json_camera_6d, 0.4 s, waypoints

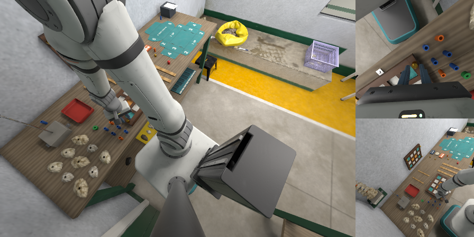R -289 3 662, 0 41 91, -86 46 -21, 25. Base. Camera 1485, 0 -41 -91
{"arm": {"position": [-0.289, 0.003, 0.662], "rotation": [0.509, 0.784, -0.356, -0.861, 0.463, -0.210], "gripper": 0.025}, "base": [0.000, 0.000, 0.000]}

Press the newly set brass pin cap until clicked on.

{"arm": {"position": [-0.289, 0.008, 0.674], "rotation": [0.509, 0.783, -0.357, -0.861, 0.463, -0.210], "gripper": 0.025}, "base": [0.000, 0.000, 0.001]}
